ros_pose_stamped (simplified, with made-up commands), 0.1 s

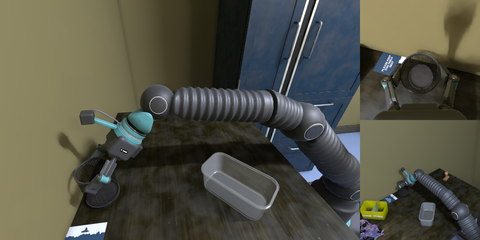R 900 53 84, 74 22 -64, 29 -96 0, 79. Camera 715 346 394, -9 -85 -52, -99 12 -3
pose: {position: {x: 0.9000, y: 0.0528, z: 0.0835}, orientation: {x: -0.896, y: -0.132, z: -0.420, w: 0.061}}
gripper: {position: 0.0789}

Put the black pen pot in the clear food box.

pose: {position: {x: 0.8983, y: 0.0530, z: 0.0873}, orientation: {x: -0.896, y: -0.132, z: -0.420, w: 0.060}}
gripper: {position: 0.0730}
